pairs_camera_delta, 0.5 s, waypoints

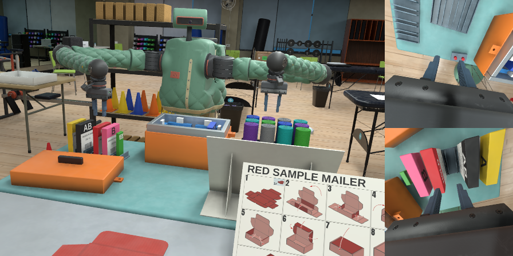R -435 -69 1591, -4 96 27, -95 -12 28, 36. L 354 -85 1514, -5 96 27, -97 -10 20, 40. Camera 586, 5 -96 -27

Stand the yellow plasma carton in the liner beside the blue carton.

R: position x=-113 y=+1 z=+9 rotation rx=+0.0 ry=+1.1 rz=+0.7 | L: position x=+0 y=+0 z=+0
